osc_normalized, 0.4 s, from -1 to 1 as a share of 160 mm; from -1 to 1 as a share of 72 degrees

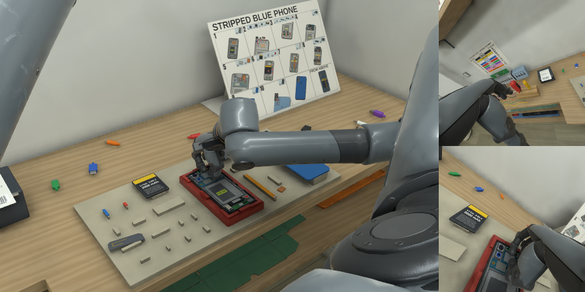R 511 -340 35, -1 -1 -100, 80 -60 0, 0, tips 17 35 107, 25 56 109, 6 44 75, -13 40 67. L 517 194 447, 0 0 -100, -100 0 0, 96, tips 17 13 122, 29 -106 123, 6 -107 125, -18 -107 121. Base. Camera 125 413 662, 36 -76 -55, -90 -43 1

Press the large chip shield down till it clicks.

[0.001, 0.002, -0.077, 0.000, 0.000, 0.000, 1.00, 0.005, 0.027, -0.018, -0.003, -0.045, -0.023, 0.000, 0.000, -0.016, 0.000, 0.000, -0.013, 0.000, 0.000, 0.000, 0.000, 0.000, 0.000, -1.00, 0.000, 0.000, 0.000, 0.000, 0.000, 0.000, 0.000, 0.000, 0.000, 0.000, 0.000, 0.000, 0.000, 0.000, 0.000]
